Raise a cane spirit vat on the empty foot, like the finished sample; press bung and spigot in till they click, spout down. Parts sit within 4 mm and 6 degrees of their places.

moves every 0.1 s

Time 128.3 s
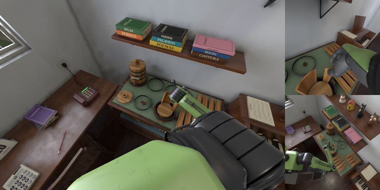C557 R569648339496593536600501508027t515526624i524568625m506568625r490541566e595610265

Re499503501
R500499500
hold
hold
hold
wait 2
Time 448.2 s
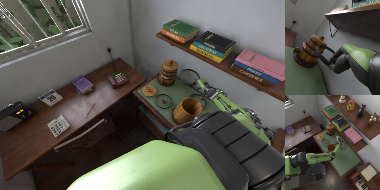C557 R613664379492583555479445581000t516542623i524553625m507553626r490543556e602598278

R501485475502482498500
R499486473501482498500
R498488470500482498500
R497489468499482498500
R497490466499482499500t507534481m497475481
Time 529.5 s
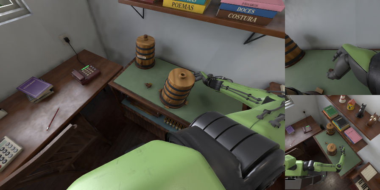C557 R594643380432565534546502589029t515517624i515577625m506544575r490540566e614572280

R500518501e501517502
R500514501e501513502
R500508501e500508501
hold
hold
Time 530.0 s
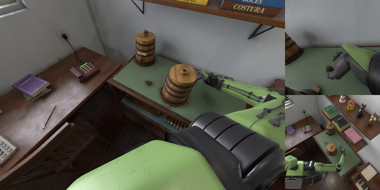C557 R594641380432565533546502589029t515517624i515577625m506544575r490540566e614572281

R499500499
hold
hold
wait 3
R499503500501502499500
R497506501502503499500
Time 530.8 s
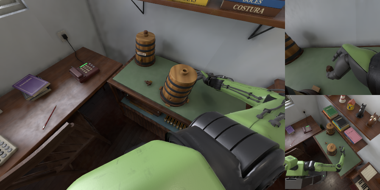C557 R594642380432565534547502588029t515517624i515577625m506544575r490540566e614573280

R496508501503504498500
R496510501503505498500
R496511502503504498500
R496511502504503499500
R495510502503502499500
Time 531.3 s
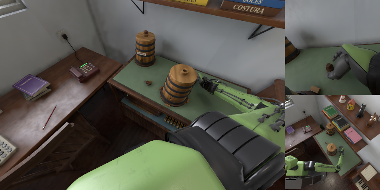C557 R592647381437565543553495585029t515517624i515577625m506544575r490540566e612582277

R496508502503502499500
R496506502
R497504501501501500500
hold
hold
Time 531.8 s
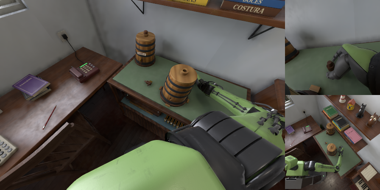C557 R590650382438564546555492583029t516517624i515577625m506544575r490540566e609588276

hold
Rt500506500i500495500
hold
hold
Rt499504500i499495500
Rt499504500
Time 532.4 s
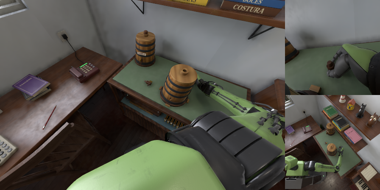C557 R590650382438564546555492583019t515523624i515571625m506544574r490540566e609588276

Ri500495500
Rt500504500i500495500
Rt500504500i500494500
Rt500501500i500498500
Rt500507498i501493498m500500499r500500499
Rt501513496i502488496m500500497r500500497
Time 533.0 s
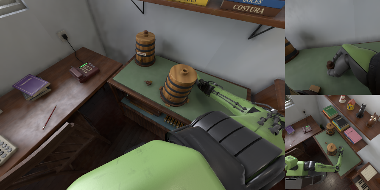C557 R590650382438564546555492583015t515526625i515567626m506544574r490540566e609588276

Rt501516495i502485495
Rt501511497i501490497m500500497r500500497
Rt501506499i501494499m500500497r500500497
Rm500500497
Rm500500497r500500497
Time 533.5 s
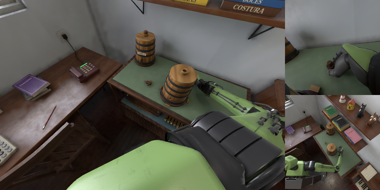C557 R590650382438564546555492583014t515526624i515567625m506544569r490540561e609588276

Rm500500497r500500497
hold
Rm500500497r500501498
hold
hold
Rm500501499r500501499
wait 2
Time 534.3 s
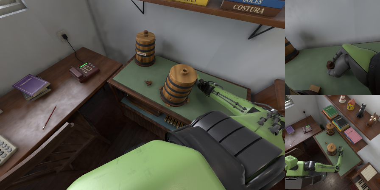C557 R590650382438564546555492583014t515526624i515566625m507545564r490542557e609588276

R500495500
R500490501498499500500
R500487500497498501500
R500486500497498501500
R500486501498498500500
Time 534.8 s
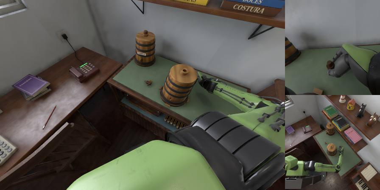C557 R590645382437565542553496585014t515526624i515567625m507545564r490542557e612581278

R500490500498498500500
R500493500498498501500
R500495500498498501500
hold
R499499500
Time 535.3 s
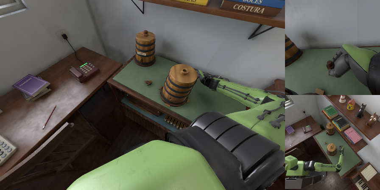C557 R590642382435566538550499586014t515526624i515567625m507545564r490542557e614574280

hold
hold
hold
R500495500e500496500
R500487500e500488500
R500479500e500479501
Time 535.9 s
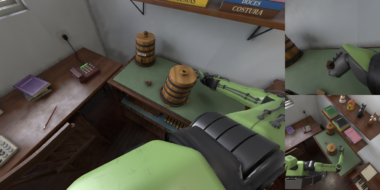C557 R590641383435566538550499586014t515526624i515567625m507545564r490542557e614574280

R500474499e501474502
R500474499e501473502
R500476499e500475501
R499478499e500478500
R499483498e499485497
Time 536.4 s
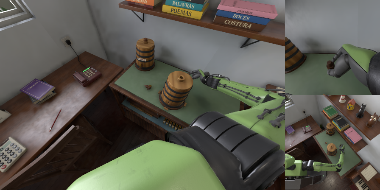C557 R590641383435566538550500587014t515526624i515567625m507545564r490542557e614573281

R500491499e499493497
hold
hold
hold
hold
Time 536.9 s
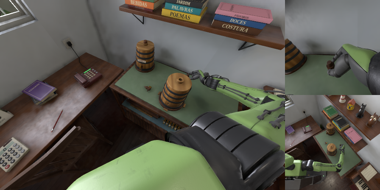C557 R590641382435566539550499586014t515526624i515567625m507545564r490542557e614574280

R501502498500501497500
R504505497499501495500
R507508496498501493500
R511510495498502490500
R513512492498502487500
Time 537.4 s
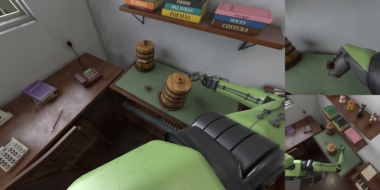C557 R594645381444573538552495585014t515526624i515567625m507545564r490542557e614573280

R515514490497502484500
R517515488496502483500
R518514488496501482500
R519512487496501482500
R519512486495501482500
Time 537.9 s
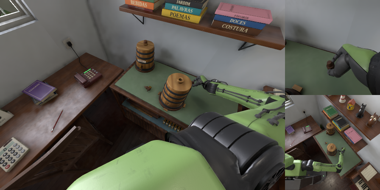C557 R604654374471589534551484585014t515526624i515566625m507545564r490542557e615572278

R518511485494500482500
R517509485494500482500
R516507485494499482500
R515506484494499483500
R515505483494499483500
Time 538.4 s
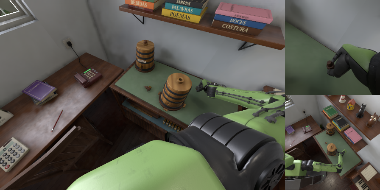C557 R615659366503597524544478587014t515526624i515566625m507545564r490542557e616570278

R515504483493499483500
R512502482493499483500
R510500482492498483500
R506500480491497484500
R502500478491497484500
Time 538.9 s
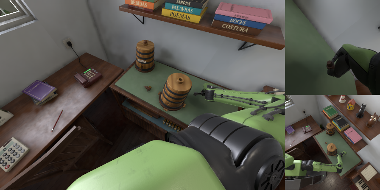C557 R622660356533594510533478592014t515526624i515566625m507545564r490542557e616568278

R496501473490498485500
R490502469490498487500
R482502467490498490500i501493498
R475502466491498494500t501509498i501491498m500500499r500501499
R472502468494500499500t501510497i501490497
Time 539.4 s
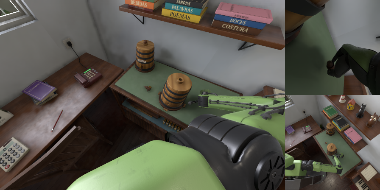C557 R616660339553585497525488596014t515526624i515566625m507545564r490542557e617568276

R472501472496501501500t501512497i501489497
R474501476497501502500t501514496i502487496
R476500478497502503500t501512497i502489497m500500499
R478499480498502503500t501510498i502490498
R481498483498501503500t501506499i501494499
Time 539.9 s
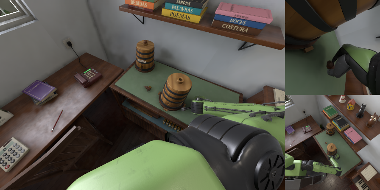C557 R602659326549587491528494596014t515527624i515566625m507545563r490543556e617572270

R489504488498501503500m500500501
R497510493498502502500
R501513497498502502500r500500501
R503513499498501502500
R503510500
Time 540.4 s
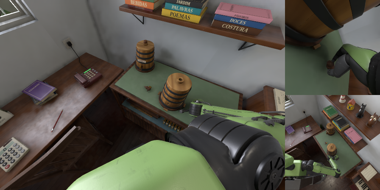C557 R600664322545588487530499595014t516526624i516566625m507545564r490543557e616579264

R502506500499500501500
R501503500
hold
hold
Rt500505499i500495499
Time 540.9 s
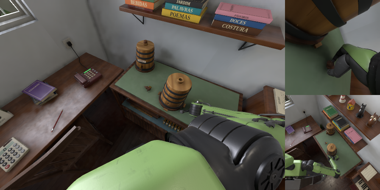C557 R600666322545588486530500595015t516526624i516566625m507545564r490543557e616580263

Rt500502500i500498500
Rt500499500i500501500
Rt500498500i500502500
Rt500497500i500503500
Rt500496500i500504500
